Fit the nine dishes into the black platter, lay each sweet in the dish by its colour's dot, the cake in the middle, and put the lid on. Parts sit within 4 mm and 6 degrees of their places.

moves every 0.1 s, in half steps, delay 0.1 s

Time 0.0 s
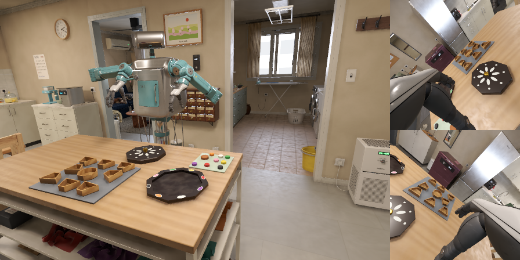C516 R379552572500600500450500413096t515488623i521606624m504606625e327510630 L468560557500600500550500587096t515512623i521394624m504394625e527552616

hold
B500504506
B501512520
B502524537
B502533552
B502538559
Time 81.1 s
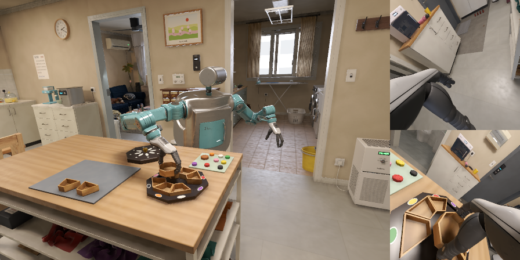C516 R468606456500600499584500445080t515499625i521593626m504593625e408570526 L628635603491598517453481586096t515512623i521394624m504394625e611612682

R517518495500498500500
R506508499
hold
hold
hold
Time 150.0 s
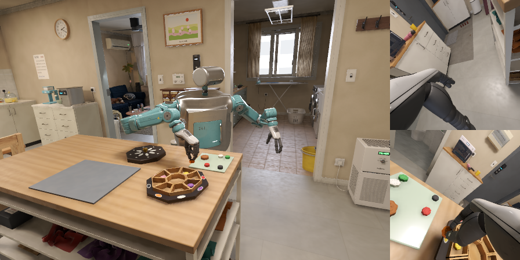C516 R488607482500600501575501434003t515534624i517557625m506545563e407575530 L620635580494598518472481594096t515512623i521394624m504394625e619612660

R445500406500552500500
R446500408500552500500
R445502409499552502500
R445502409499552502500e529490480
R450502413499548502500
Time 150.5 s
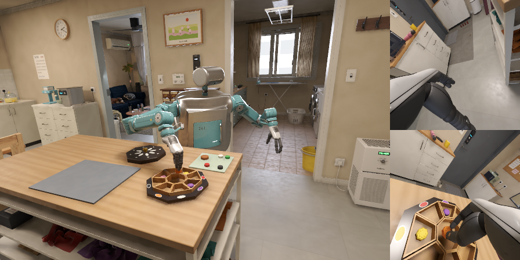C516 R473607457501600501536501407003t515534624i517557625m506545563e411575527 L620635580494598518472481594096t515512623i521394624m504394625e619612660

R456502424499542502500
R468512444499530502500
R479518462499520502500
R491514482499510502500
hold
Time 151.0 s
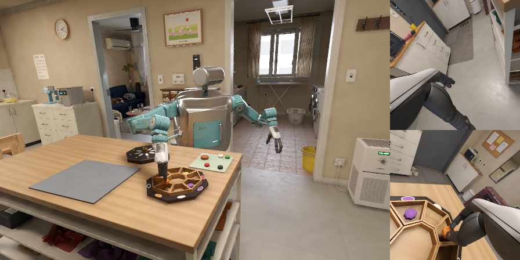C516 R463609440500600501503501400003t515534624i517557625m506545563e419574522 L620635580494598518472481594096t515512623i521394624m504394625e619611660

R500500500
hold
hold
R504510498498504499500
R505520497498508499500
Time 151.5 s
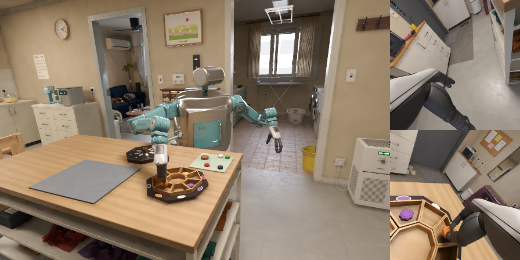C516 R462610439500600500502500400003t515534624i517557625m506545563e420574522 L620635580494598518472481594096t515512623i521394624m504394625e619611660

R505528497
R501526498
R500520500
R500514500
hold
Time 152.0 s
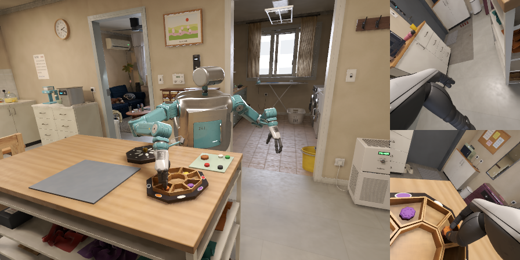C516 R463616438501600500498500400003t515534624i517557625m506545563e420577522 L620635580494598518472481594096t515512623i521394624m504394625e619611660

hold
hold
R500500500t501508498i501493498
R500502500t501504499i500498499m500498503
Rt500499500i499503500m500497506
Rt500497500i499505500m500499506
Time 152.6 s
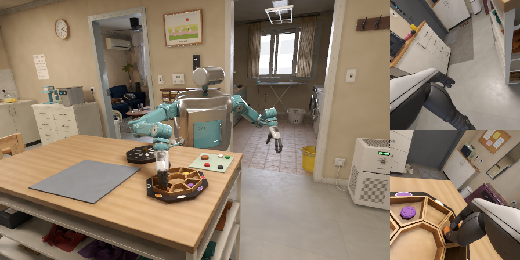C516 R463616438500600500499500400002t515534624i516558625m506544565e420577522 L620635580494598518472481594096t515512623i521394624m504394625e619611660

Ri499505500m500500504
R500496500m500500502
R500478500m500500502
R502460504m500500502
R520452524500496500500m500500502
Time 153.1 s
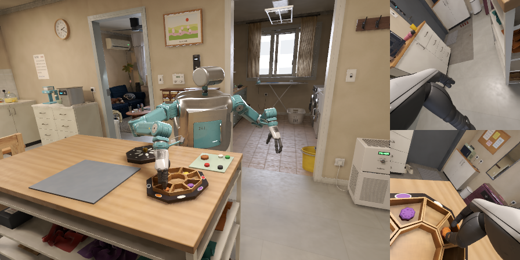C516 R463614438501600500499500400007t515531624i516563625m506543571e420576522 L620635580494598518472481594096t515512623i521394624m504394625e619611660

R539458550502492501500m500500502
R556474571502488501500m500500502e482488509
R564490583500486500500m500501502
R569500587500484500500
R570502588500484500500
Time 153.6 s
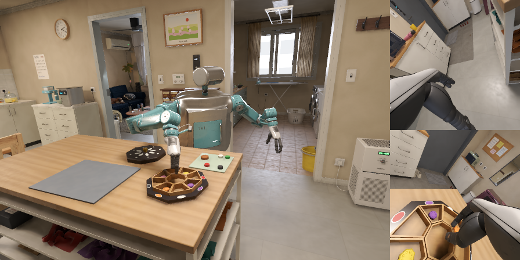C516 R476606454500600499508499400007t515531624i515563625m506543574e417573523 L620635580494598518472481594096t515512623i521394624m504394625e619611661

R572500589503484500500
R570500588503486500500
R570500588503486500500e519498489
R570502588500484500500e523496488
R570500588500484500500
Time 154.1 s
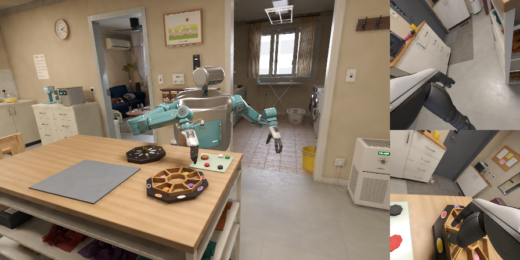C516 R494606478500600499521499402007t515531624i515563625m506544575e419575522 L620635580494598518472481594096t515512623i521394624m504394625e619611661

R569500587503484500500
R569500587503484500500
R570500588500484500500
R570500588500484500500
R569500587500484500500e569496481
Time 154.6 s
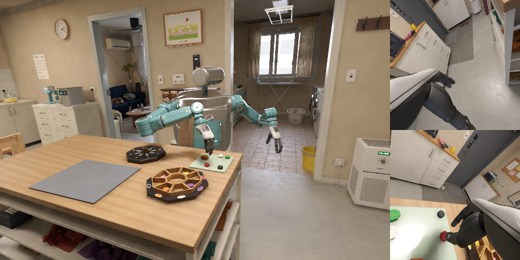C516 R512606501500600499535499406007t515531624i515563625m506544575e430575518 L620635580494598518472481594096t515512623i521394624m504394625e619611660

R564504580502486501500e571496485
R556508571502488501500e567502490
R541516551501492498500e548508495
R526522534501494498500
R513516516
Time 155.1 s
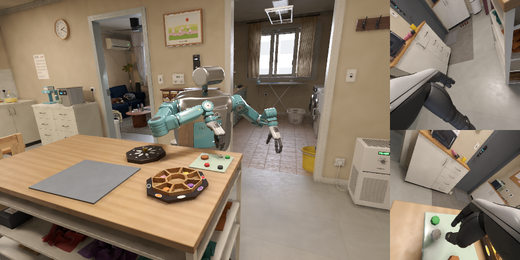C516 R526609519500600499545499411007t515531624i515563625m506544575e447576514 L620635580494598518472481594096t515512623i521394624m504394625e618611661

hold
hold
hold
R500516503
R502532504502500501500
R502534504
